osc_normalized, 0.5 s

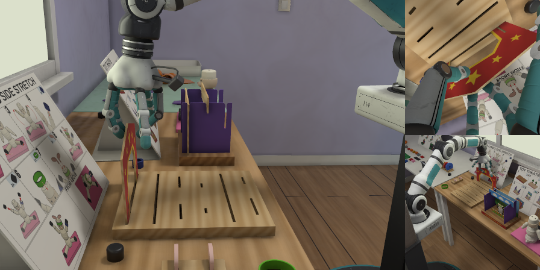R 782 67 167, 12 -2 -99, 98 -14 12, 25, tips 0 -20 146, 112 -36 129, 12 17 147, -12 16 146, -112 -36 129. Base. Camera 811 851 399, -21 -93 -30, -98 22 2

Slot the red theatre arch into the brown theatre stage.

[0.000, 0.000, 0.000, 0.000, 0.000, 0.000, 1.00, 0.000, 0.123, -0.026, 0.000, 0.000, 0.000, -0.047, -0.063, -0.017, 0.047, -0.060, -0.017, 0.000, 0.000, 0.000, 0.000, 0.000, 0.000]
